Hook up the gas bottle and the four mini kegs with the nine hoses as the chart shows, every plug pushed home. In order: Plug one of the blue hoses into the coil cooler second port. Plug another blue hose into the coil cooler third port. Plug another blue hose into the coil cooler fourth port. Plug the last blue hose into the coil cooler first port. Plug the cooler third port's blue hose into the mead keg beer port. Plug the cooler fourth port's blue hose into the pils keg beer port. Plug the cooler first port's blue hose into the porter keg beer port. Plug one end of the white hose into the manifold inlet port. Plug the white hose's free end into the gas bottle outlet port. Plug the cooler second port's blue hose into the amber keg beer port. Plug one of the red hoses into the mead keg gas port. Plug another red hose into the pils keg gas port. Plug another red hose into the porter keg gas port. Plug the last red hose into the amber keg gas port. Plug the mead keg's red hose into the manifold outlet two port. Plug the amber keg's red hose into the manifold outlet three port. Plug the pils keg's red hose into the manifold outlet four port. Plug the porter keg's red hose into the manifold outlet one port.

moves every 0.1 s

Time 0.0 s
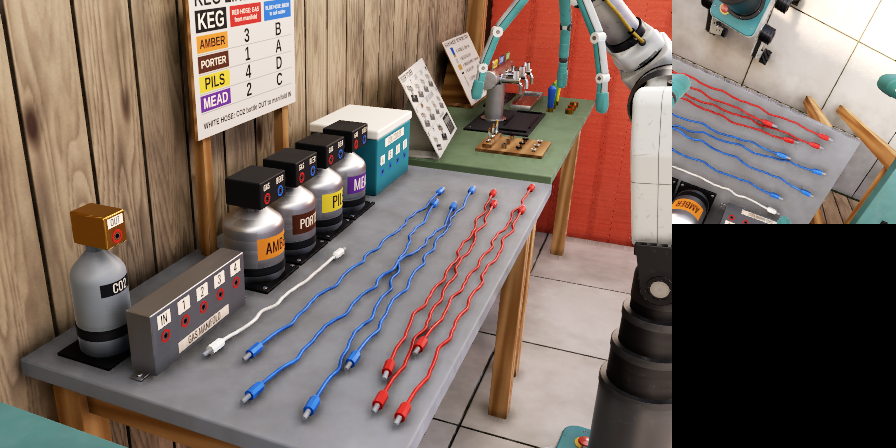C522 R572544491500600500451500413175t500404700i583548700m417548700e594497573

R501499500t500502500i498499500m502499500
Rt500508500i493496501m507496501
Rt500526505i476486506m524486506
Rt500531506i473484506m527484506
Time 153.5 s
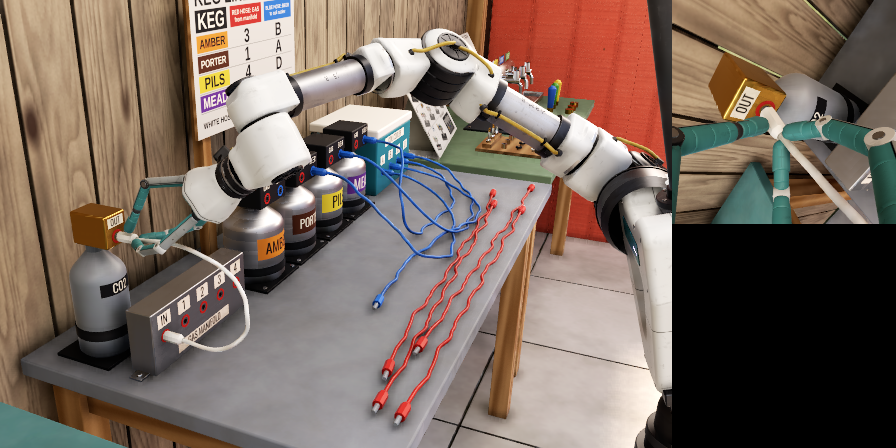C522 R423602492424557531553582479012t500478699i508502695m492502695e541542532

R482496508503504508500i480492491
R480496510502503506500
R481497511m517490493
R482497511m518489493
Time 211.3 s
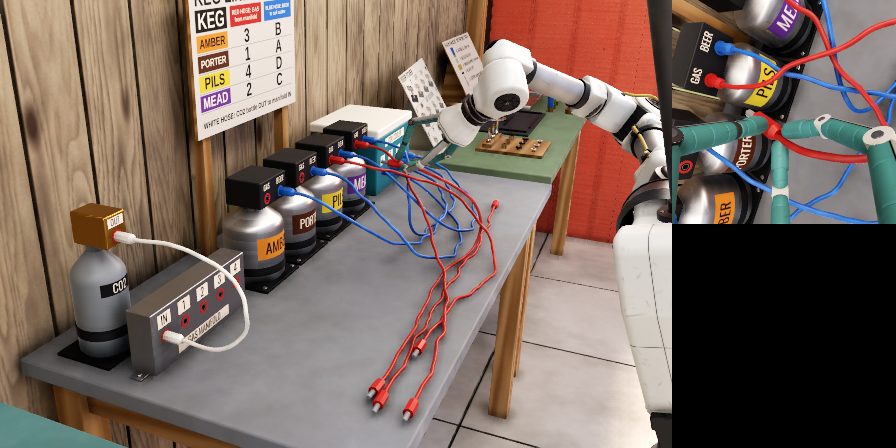C522 R534606602443567548551575457013t500477700i508500696m493500695e655580597

R449499460501485501500
R446503466501485501500
R446505471501486502500
R449509479500487502500
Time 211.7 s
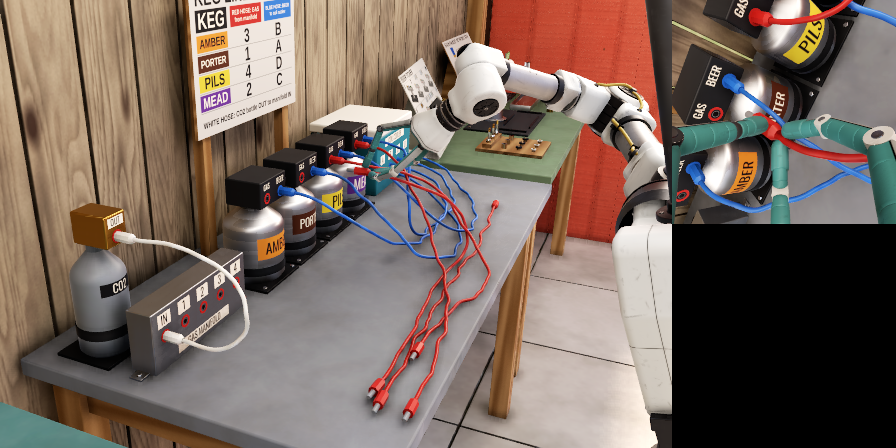C522 R516607589435566539557575467013t500477700i508500696m493500695e641575599

R454511488500489502500
R464511496500492502500
R473510500
R484506501
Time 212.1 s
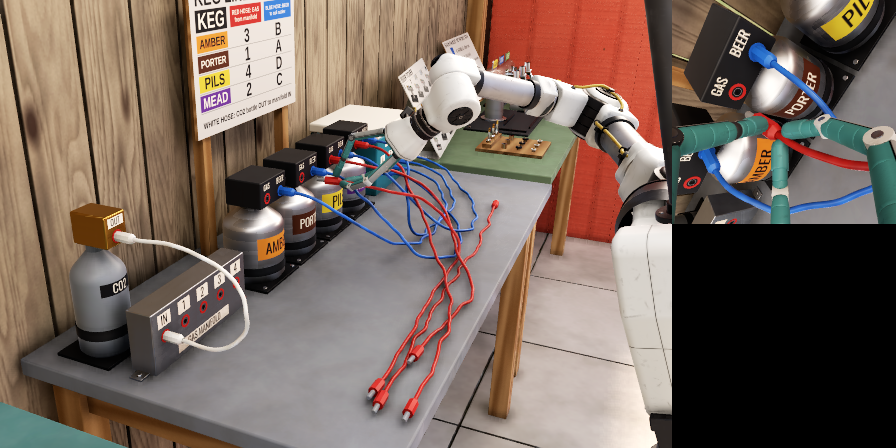C522 R502610587431565532558576472013t500477700i508500695m493500695e632577599

hold
hold
hold
hold
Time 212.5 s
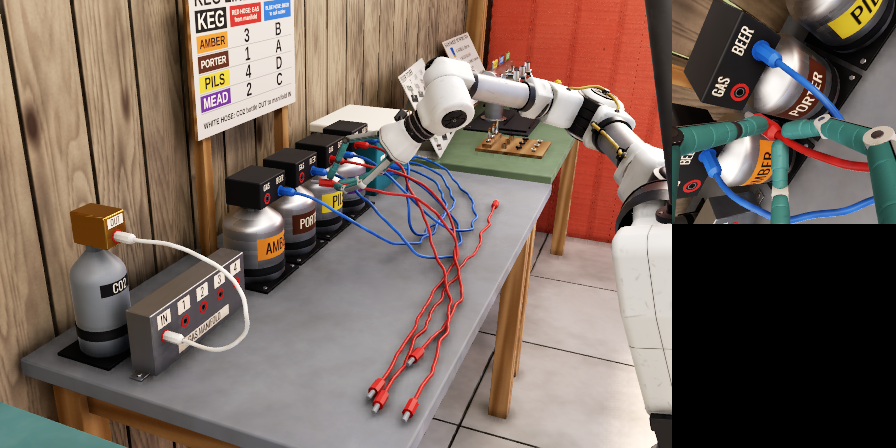C522 R500611587430564532558577473013t500477700i508500695m493500695e631577599

R496498499500506499500
R492497499500512498500e476489497
R488496499500517498500
R488495499500519499500
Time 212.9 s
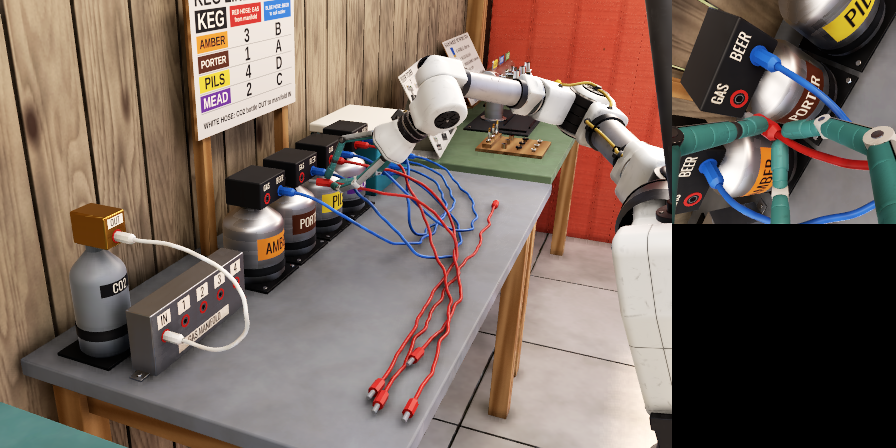C522 R498611588435565538556576467013t500477700i508500695m493500695e625574598

R489496500500514499500
R490497502
hold
hold
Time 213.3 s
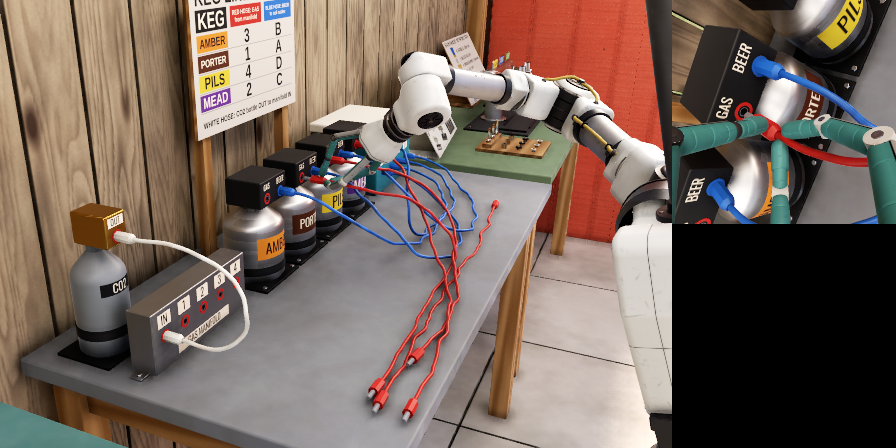C522 R495611589440566546553575460013t500477700i508500695m493500695e617571597

hold
hold
R499499499
R498499499
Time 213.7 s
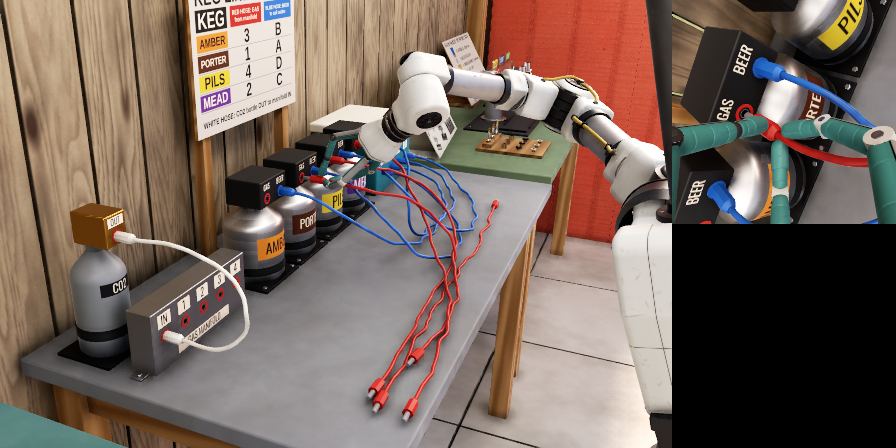C522 R495611589441566546552575460013t500477700i508500695m493500695e616572597

R497499500
R495499500
R494498501
R493498502500500501500
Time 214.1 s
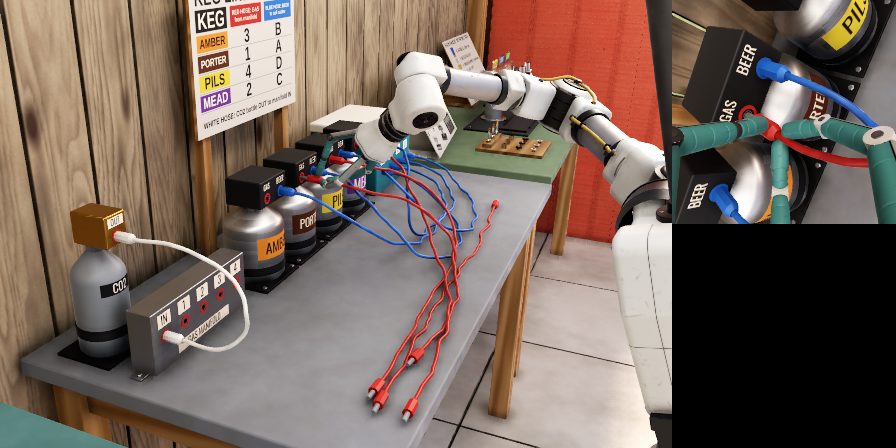C522 R493611590440566546552575460013t500477700i508500695m493500695e615572596

R492498503503497505500
R492499504507494510500
R491500505509491513500m516495494
R488501506510489515500i484496494m517493492
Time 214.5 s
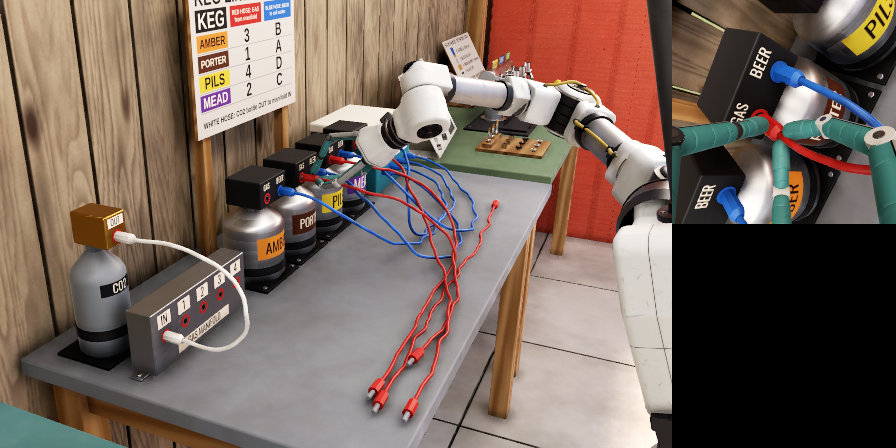C522 R490610592432557546547582468012t500478699i509501695m494501695e618574597

R485500508510489516500m519492491e524517506
R481499510510490516500m519491491
R479499510507493512500i481493493
R482498509
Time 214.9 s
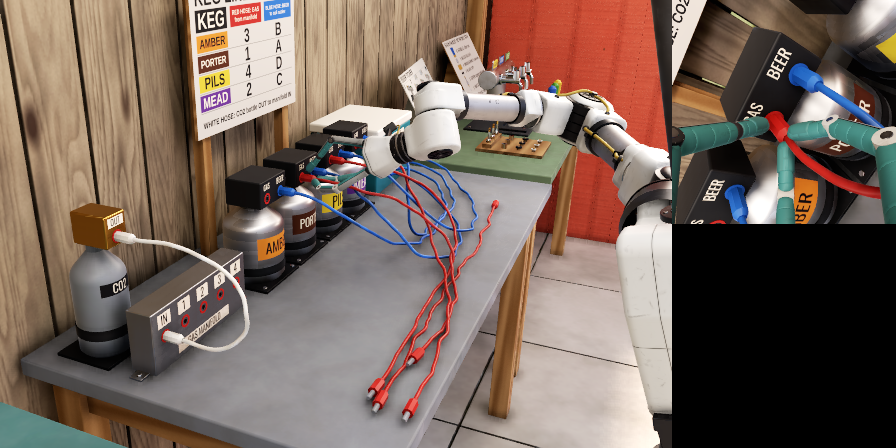C522 R487610592420542542537591480015t500478699i510505694m495506693e625579599

R482497509502498504500i480490493m519487492
R484498508i480489494
R493499505
R503500500
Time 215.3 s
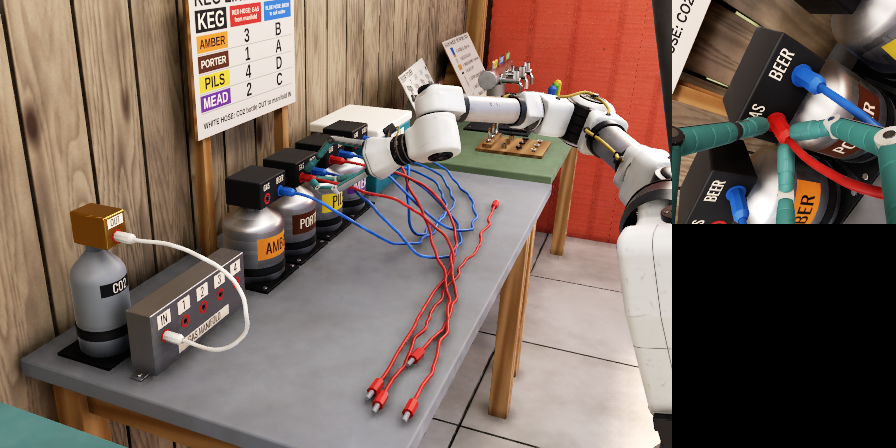C522 R487610593419541542536591481015t500478699i511505694m493505694e626580599

R508501497
R510501495
R508499495i480494493m521491491
Ri480497493m521494491
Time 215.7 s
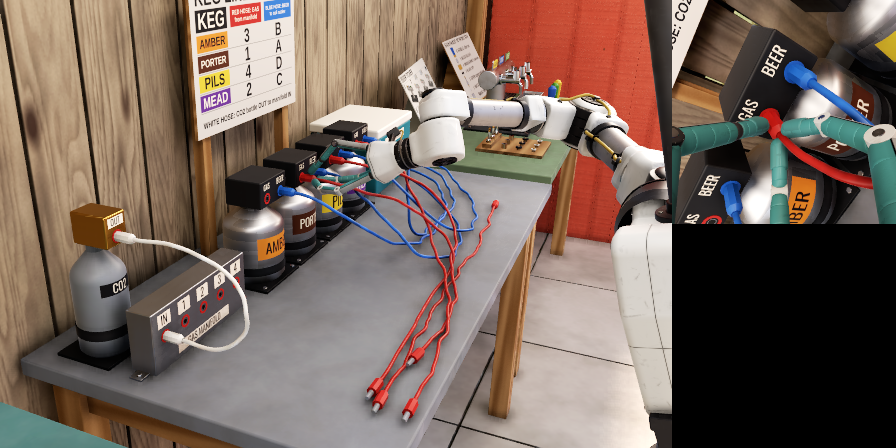C522 R488611592418540542535592481012t500478699i509498695m494499695e628581600

Ri480499492
Ri479499492
Rm522496490
hold
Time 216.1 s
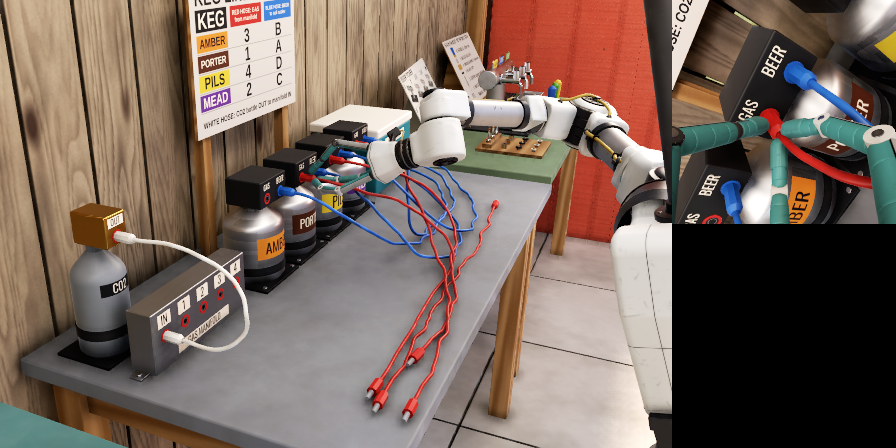C522 R489611592418540542535592482012t500478699i509499695m493499695e629581600

R504497497i512514505m486514505
Ri514516506m483517506
R505497497i515516505m481516506
R503497497i504503501m496502501
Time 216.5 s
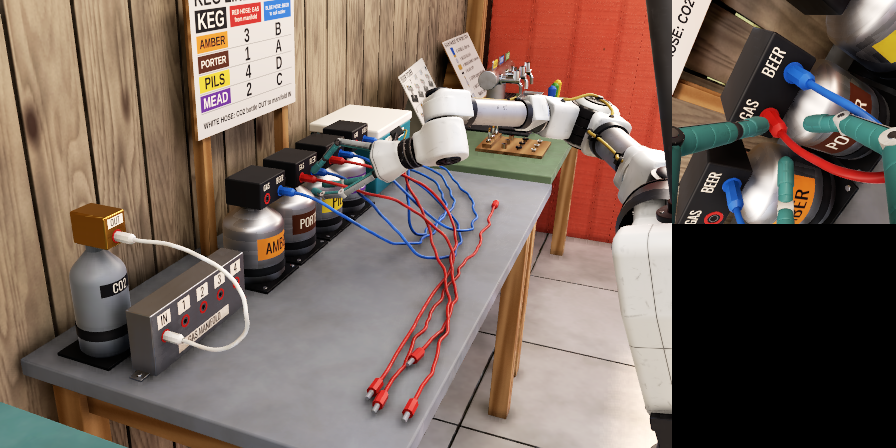C522 R490611592418539542535592482039t500478699i522515701m476516701e630581600

R505494497i499499499m503496499
R509487497i497497499
R517480499i498498499m503498499
R529474503500502499500e527493499
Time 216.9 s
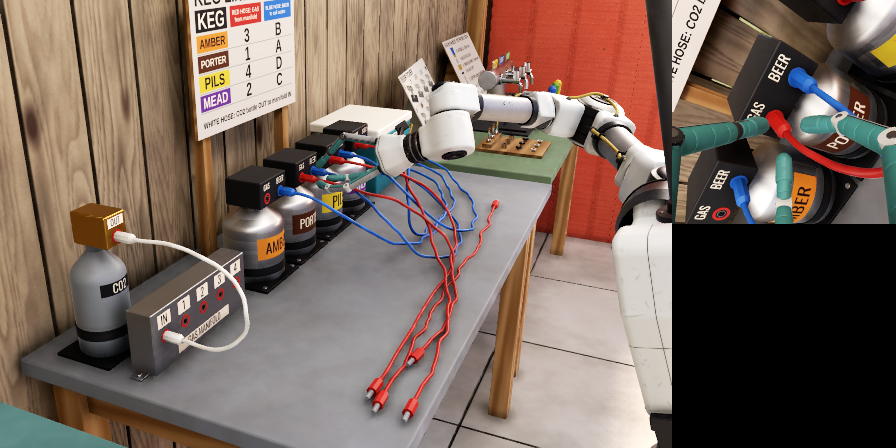C522 R493607591418539542535592482031t500478699i519512700m481511700e632580600

R541474509499506498500i499499500e534492498
R551479515498511496500
R555487520497516495500
R557494524497518494500
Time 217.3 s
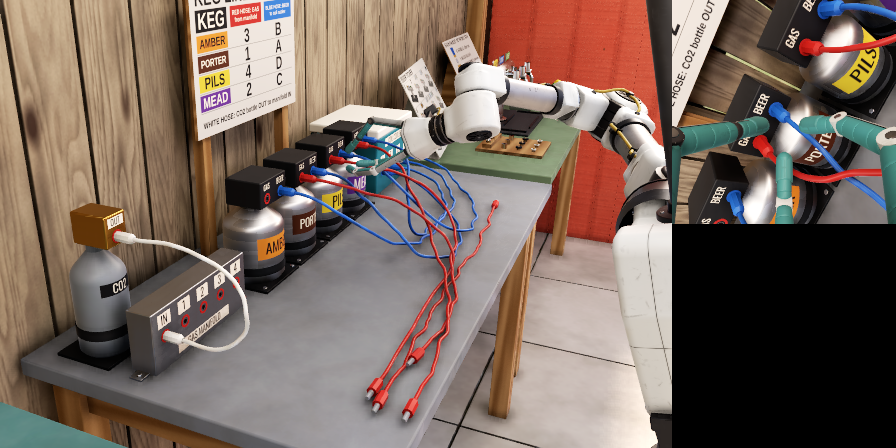C522 R510601598426544551536590475031t500478699i519511700m482511699e643578599

R557500526496519494500
R557503528496519495500
R556507529495519495500
R556510530495520495500
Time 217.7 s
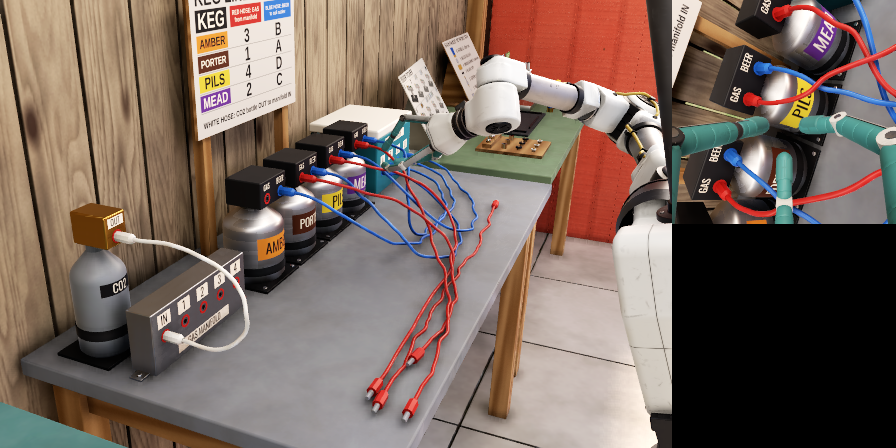C522 R530603608441550563534586463031t500478699i519511700m482511699e652580598

R555512530495520495500
R554514530495520495500
R553515531494519495500
R553516532494519496500
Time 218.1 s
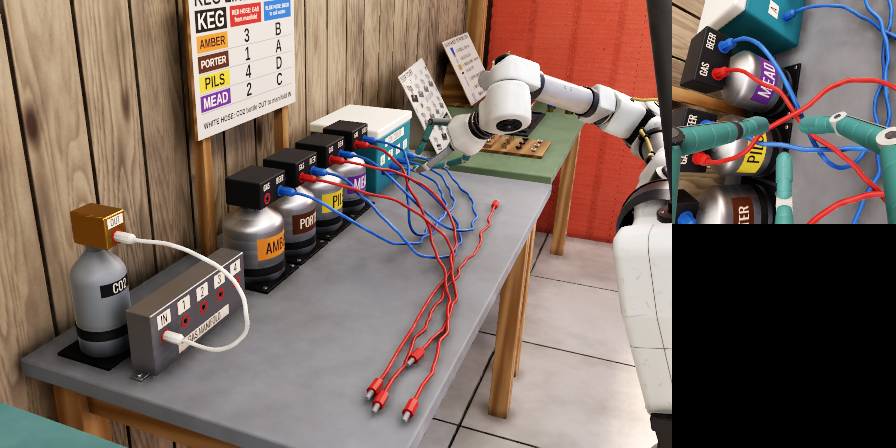C522 R549609619458557570529582451031t500478699i519511700m482511699e661583596

R553516532494519496500
R552517533494520497500
R552518533494520497500
R551520534494520497500
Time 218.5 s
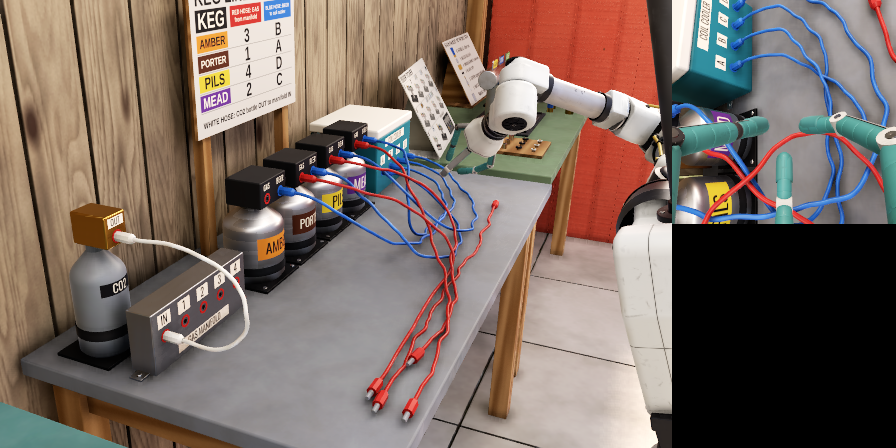C522 R567615631476564573520577439031t500478699i519511700m482511699e669586593

R551520534494519498500
R551521534493519498500
R550522534493519499500
R549523534493519499500
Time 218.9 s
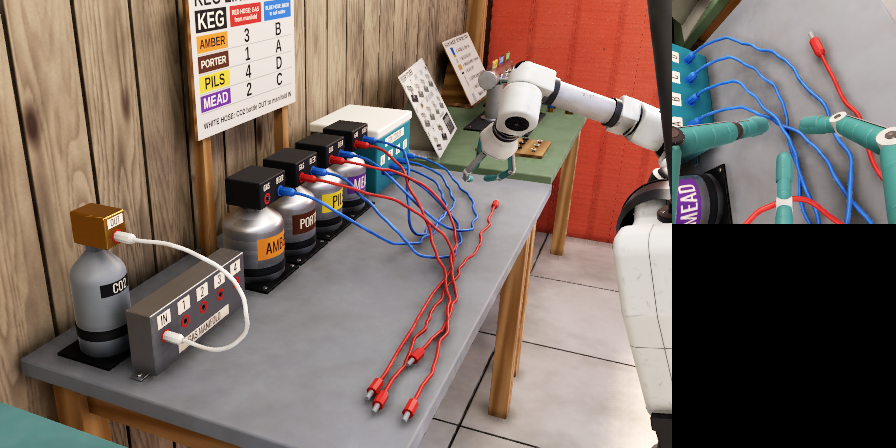C522 R585623642493570571507572430031t500478699i519511700m482511699e677589590

R546523533494518499500
R541521530495516500500
R533519525496512500500
R525516519
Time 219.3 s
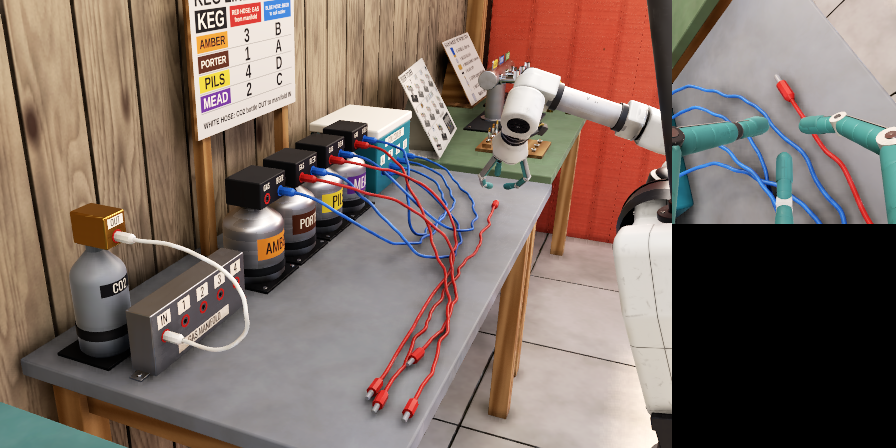C522 R599631652505574567495567426031t500478699i519511700m482511699e682590587

R517511512
Re504506497
R504501501
hold
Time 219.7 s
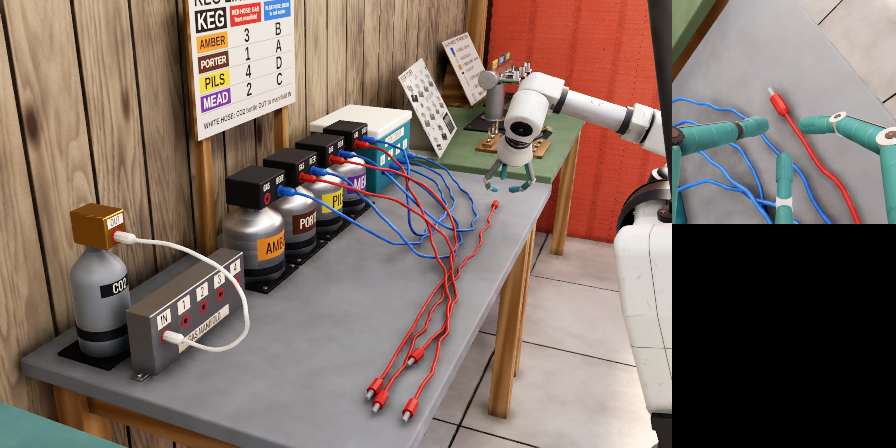C522 R602634655506574566494567426031t500478699i519511700m482511699e684591586

R500499499
hold
R500499502
R498503517
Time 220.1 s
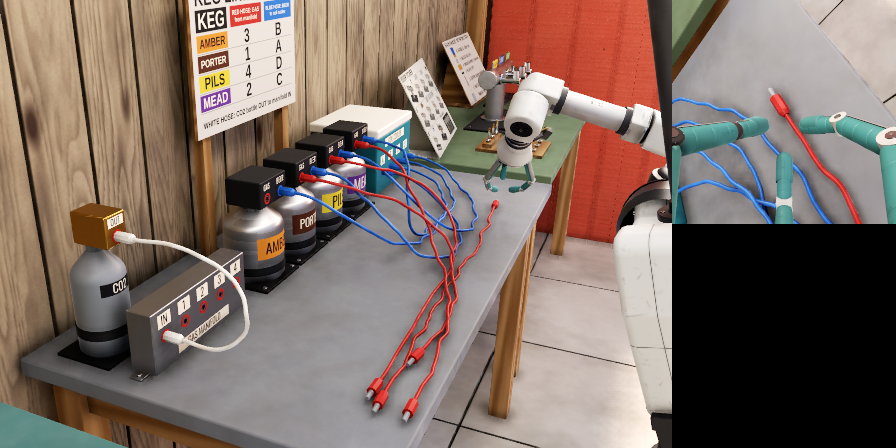C522 R602634655506574567494567426031t500478699i519511700m482511699e684591586

R497507534
R497511541500501500500
R497515538
R498526525
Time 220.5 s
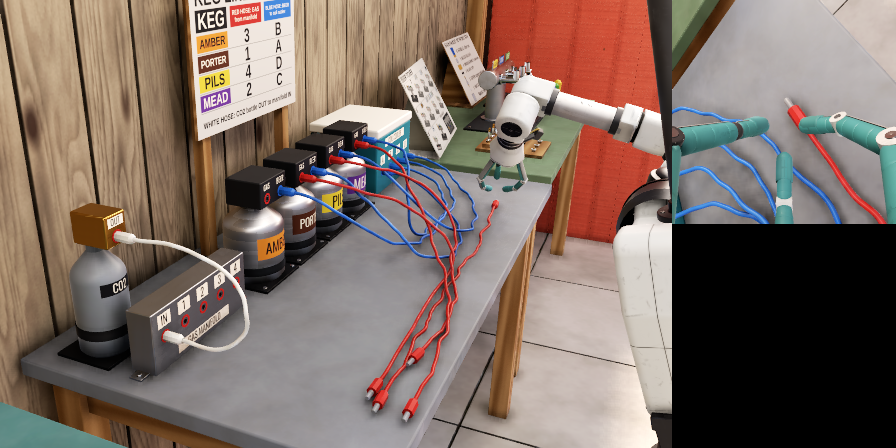C522 R601638668507575566493566426031t500478699i519511700m482511699e680591588

R499538512
R500541504
R501536500
R501524499
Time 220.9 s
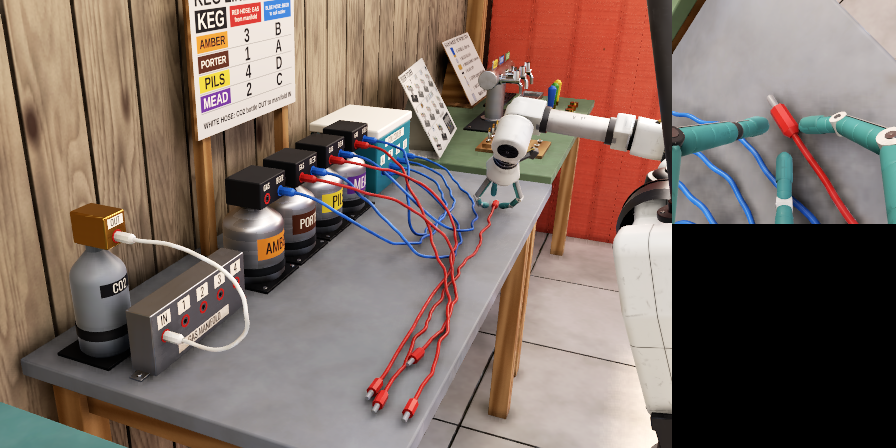C522 R600651670507574566493567426031t500478699i519511700m482511699e679591588

R500514498
hold
hold
Rm499503501
R501502500i500504501m499504501
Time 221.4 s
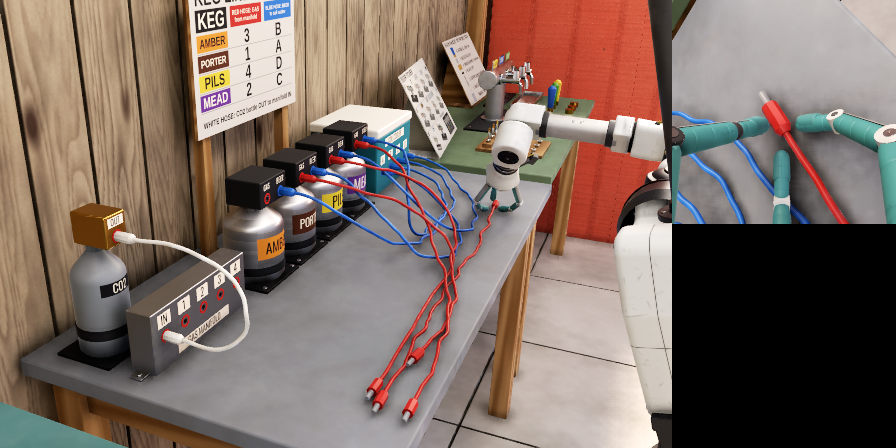C522 R600653670506574567493567426028t500478699i519507699m482508699e679591588

Ri500505501m499505501
Ri500506501
Ri475489491m524489491
Rm525489491
Ri481491492
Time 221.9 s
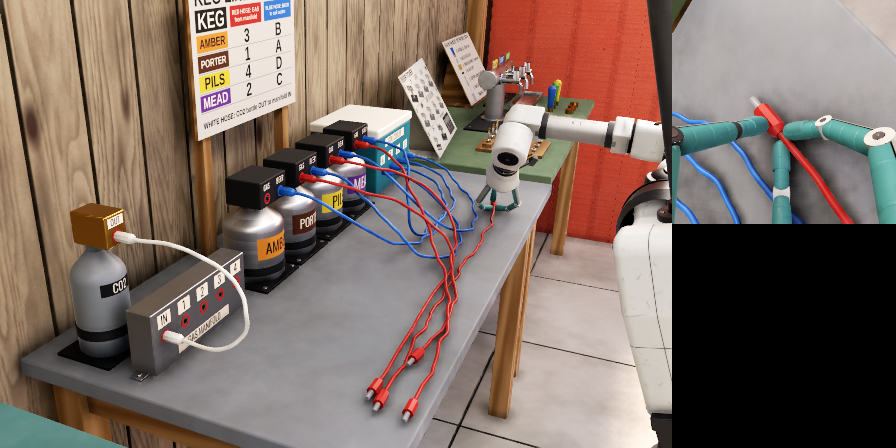C522 R601654670506575566493567426013t500477700i508501696m493501695e679591588

hold
hold
hold
hold
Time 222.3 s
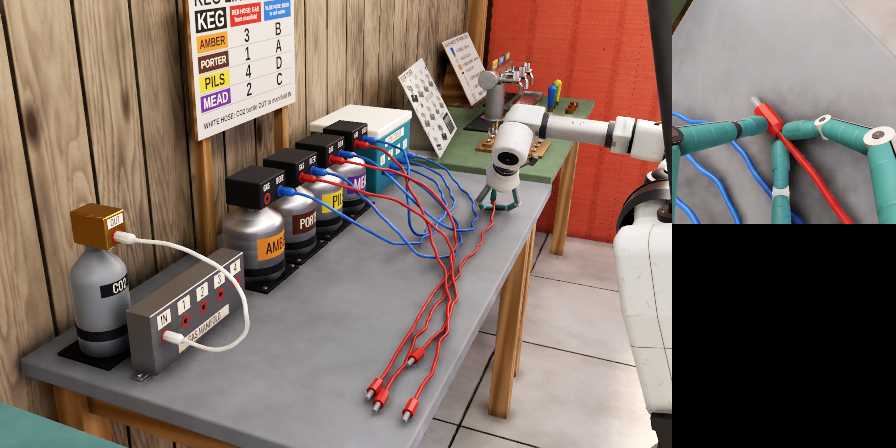C522 R601654670506574566493567426013t500477700i508500695m493501695e679591588

hold
hold
hold
R504490495
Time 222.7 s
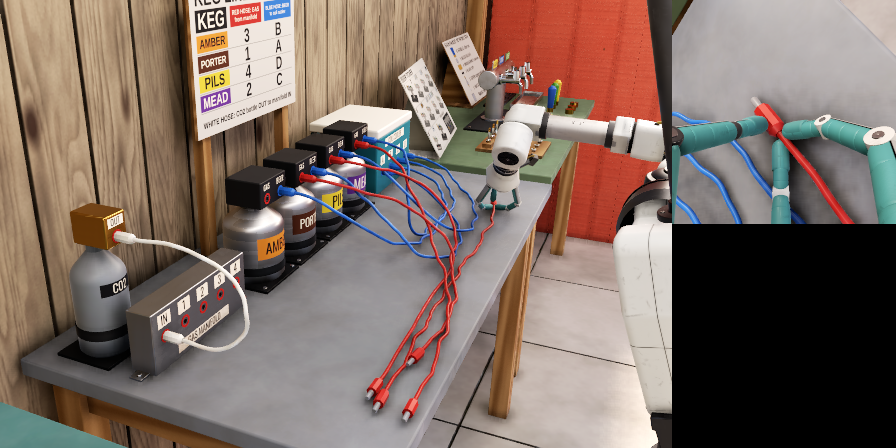C522 R601654670506574566493567426013t500477700i508500695m493501695e679591588

R507481491
R508468482501498500500
R505458473501495500500
R496454463501491500500
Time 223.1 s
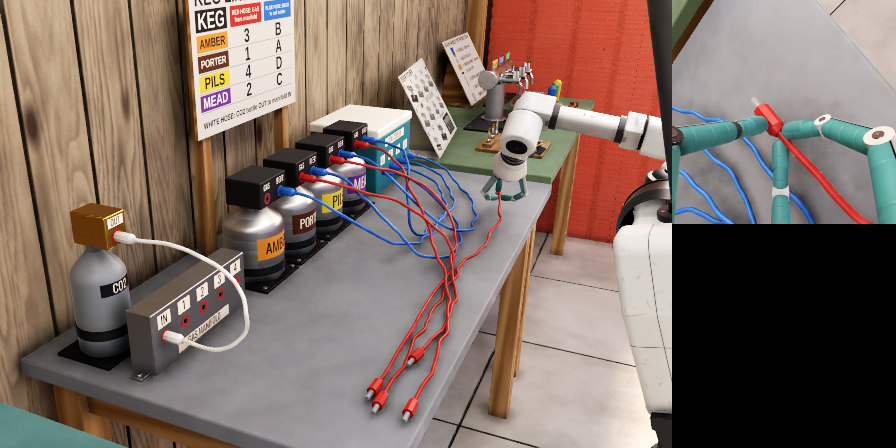C522 R602644664504574567496567426013t500477700i508500695m493500695e683591586

R487454456501489500500
R478458452502487500500
R472462450502486500500
R468466449502486500500
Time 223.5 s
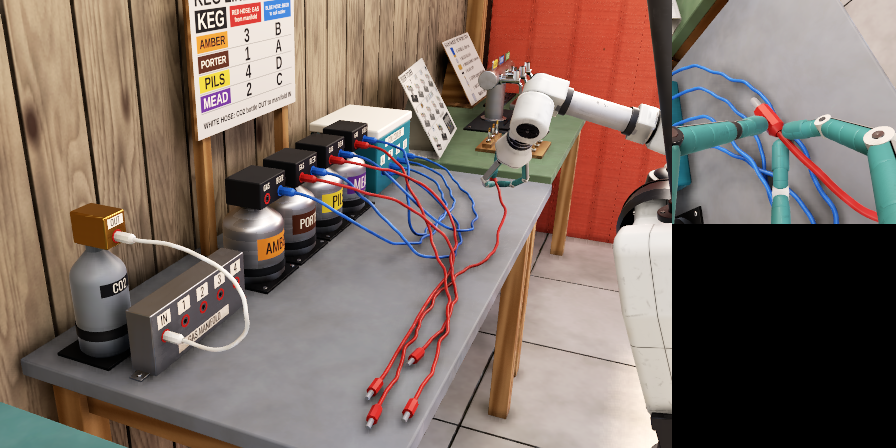C522 R594631649494573569506569428013t500477700i508500695m493500695e686591584

R464470449501486500500
R461473450501486500500
R460475451501486500500
R458476451501486500500
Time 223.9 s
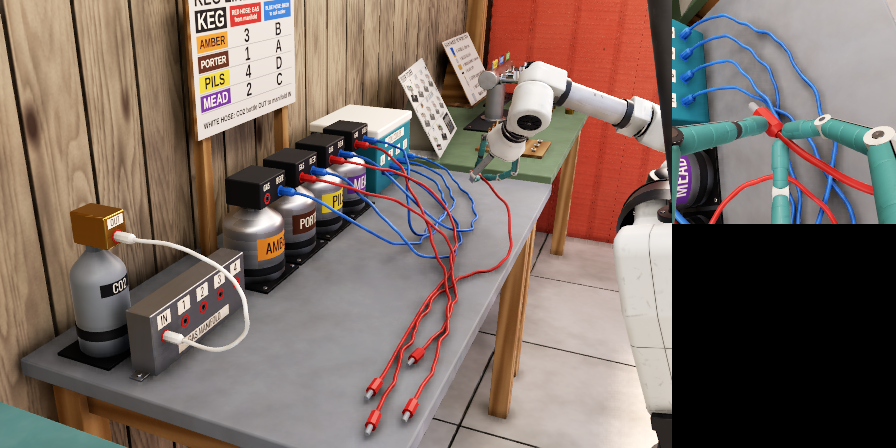C522 R581622633483571568518570431013t500477700i508500695m493500695e681589587

R457478451501486500500
R456480452501486500500
R455481452502486501500e466490515
R454483453502486501500e464488514
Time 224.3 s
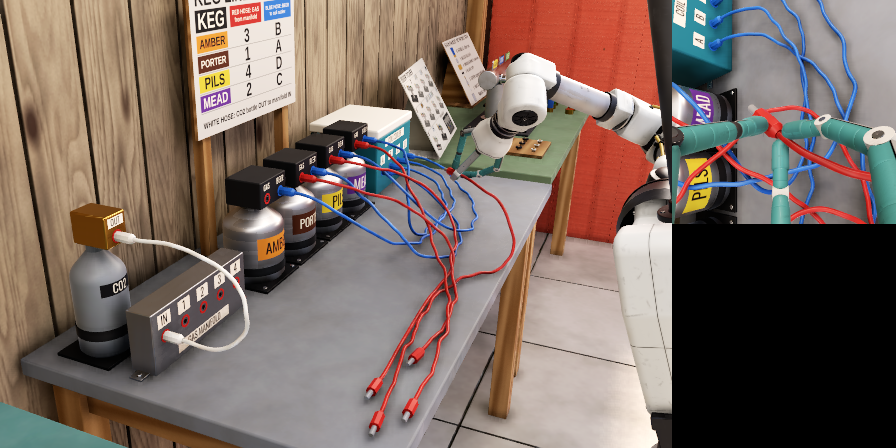C522 R566616618472570566528571436013t500477700i508500695m493500695e670587593

R454484452501486501500e462487513
R453485453501486501500e460487512
R453486454501486501500
R452487454501485501500
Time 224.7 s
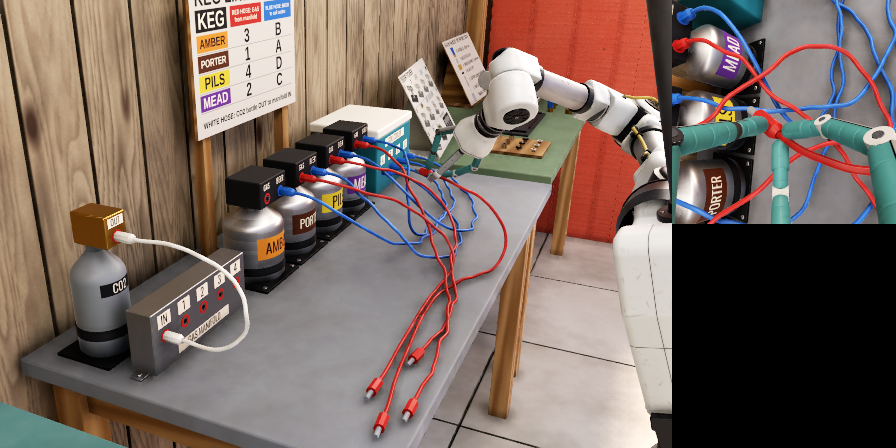C522 R549611603461569561537572442013t500477700i508500695m493500695e656582597

R452488454501485501500
R451489455501486501500
R450490455501486501500e454488503
R450491456501486501500
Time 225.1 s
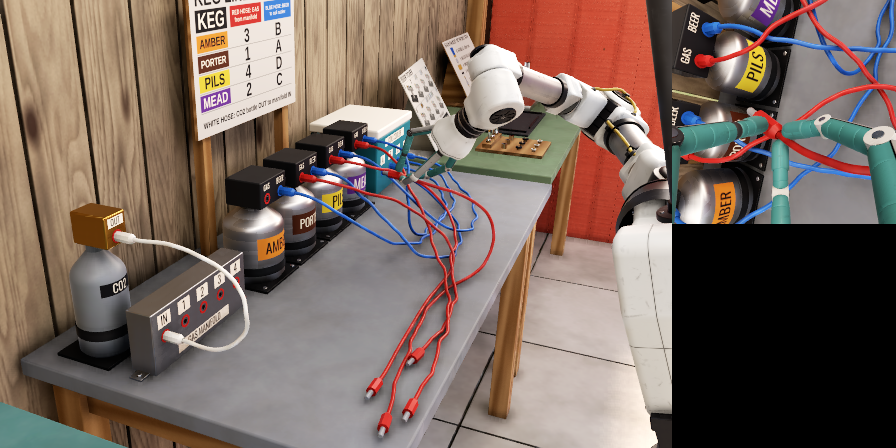C522 R532608588451568555546573450013t500477700i508500695m493500695e639578599

R450492456501485502500
R449494456501485502500
R448495457501486502500
R447496458501486502500e455495493
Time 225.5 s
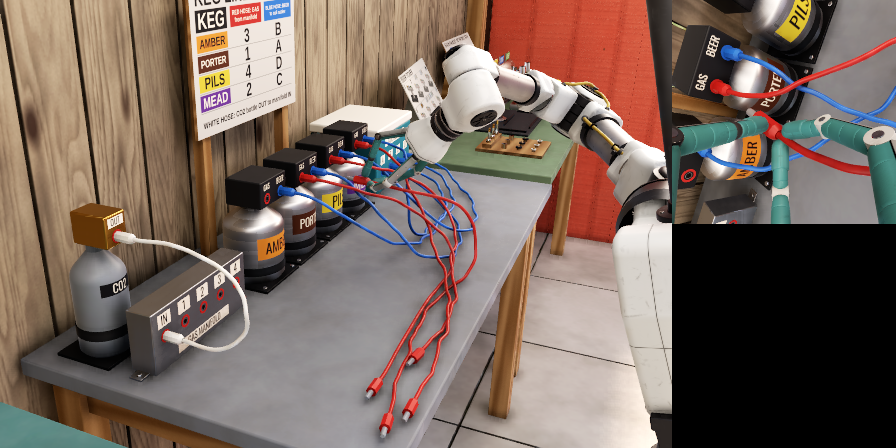C522 R514606573442567547552575458013t500477700i508500695m493500695e622575598

R447498459501486502500
R447500461501486502500
R448503462501486502500
R452507468501487501500
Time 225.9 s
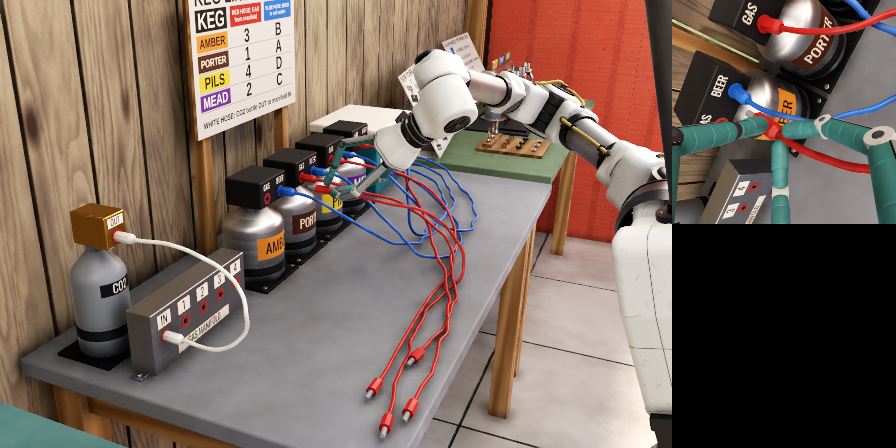C522 R496607561435565538557576467013t500477700i508500695m493500695e607573595

R457510474501489501500
R467512483501492501500
R476513489e488507497
R486509495
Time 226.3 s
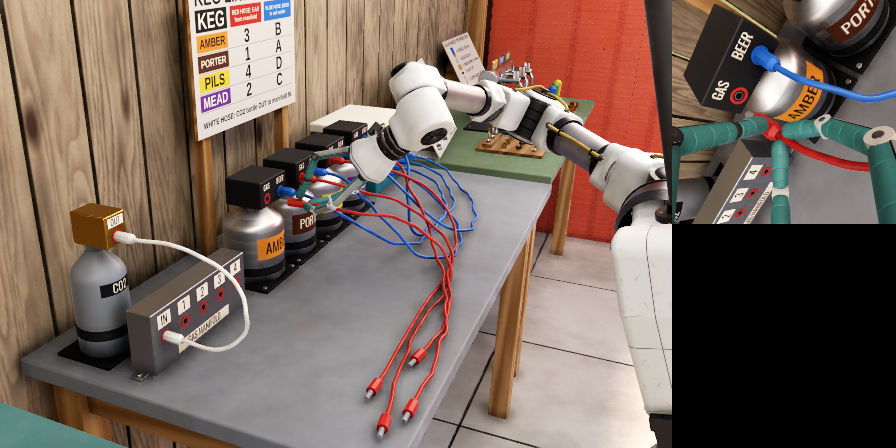C522 R485611555431565533559576473013t500477700i508500695m493500695e598576592

R494504497
hold
hold
hold
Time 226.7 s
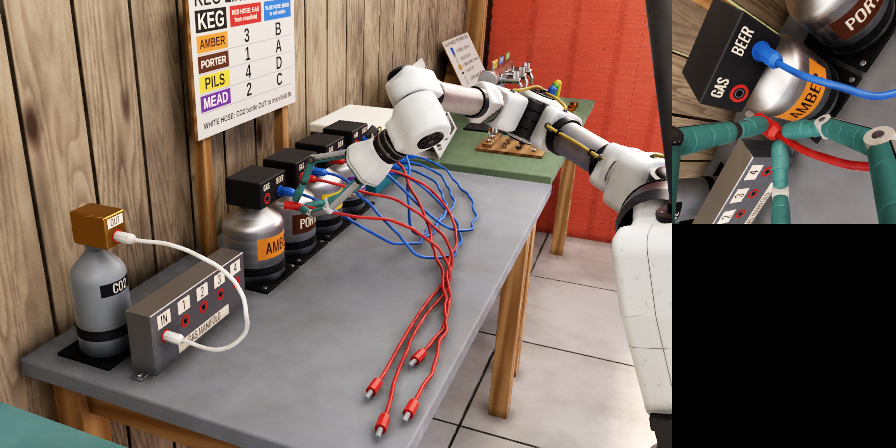C522 R484612555431564533559576473013t500477700i508500695m493500695e597576592

hold
hold
hold
hold
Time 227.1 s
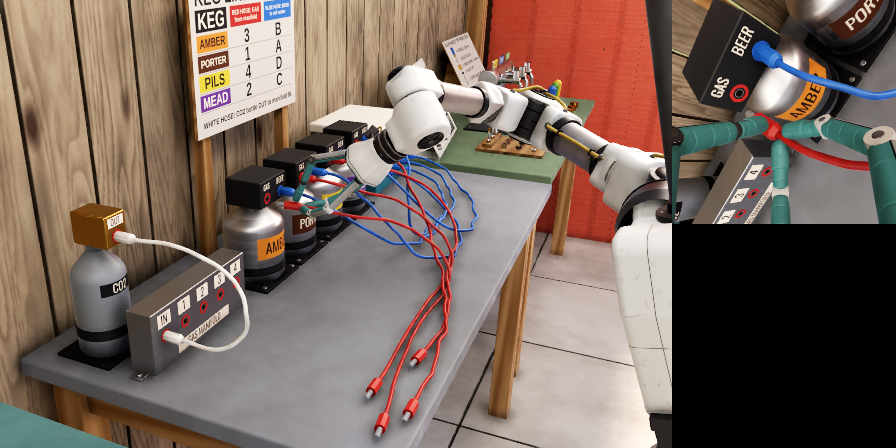C522 R484612555431564533559576473013t500477700i508500695m493500695e598576592

hold
hold
R497498499499506500500
R493496499499511499500
R490495499499515498500
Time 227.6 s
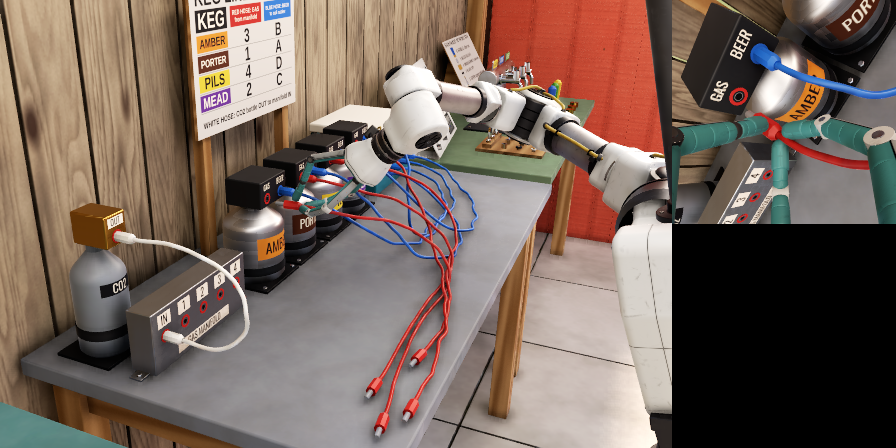C522 R483612555433565535557576470013t500477700i508500695m493500695e595575591

R489495499499516498500
R490496500500512499500
R491497501500507499500
R494498502
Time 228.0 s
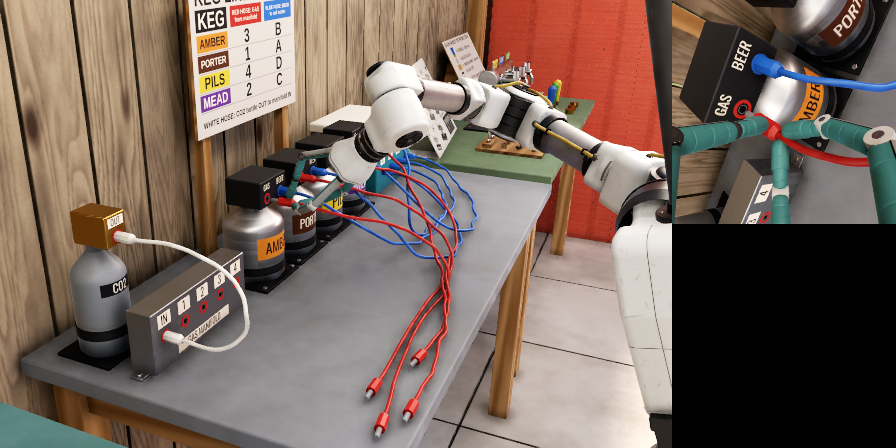C522 R480611556440566544554575461013t500477700i508500695m493500695e587573586

hold
hold
hold
hold
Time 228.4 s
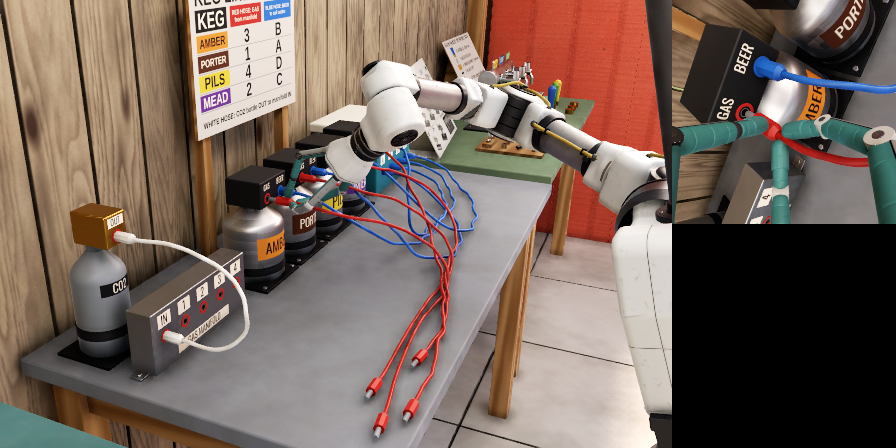C522 R479611557440567544554575461013t500477700i508500695m493500695e586573586

hold
hold
R500499499
hold
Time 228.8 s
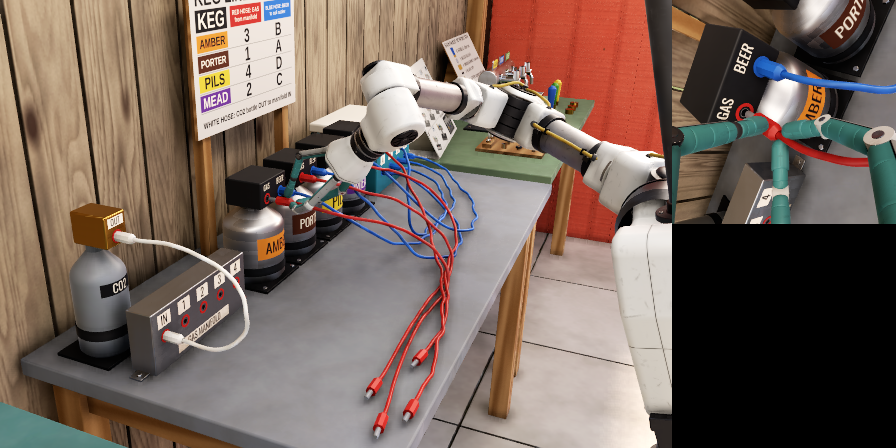C522 R479611557440567544554575461013t500477700i508500695m493500695e586573586

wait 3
R499499498
R498498499
R495498500
R494498501
